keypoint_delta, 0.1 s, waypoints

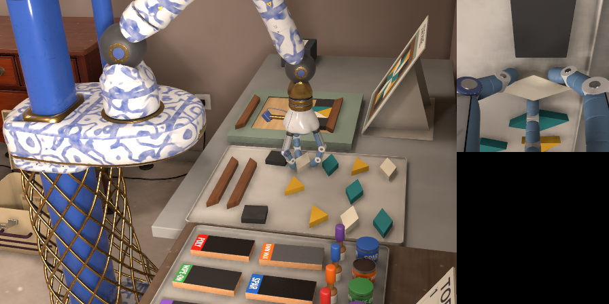R 139 773 1405, 0 100 -1, 78 0 62, 44, tips 0 -29 147, 26 15 147, -26 15 148. Base. Camera 1594, -3 46 88, 100 7 0

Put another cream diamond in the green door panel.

R499487500514501511490500491t500503499i496498498m506496497 B501500500
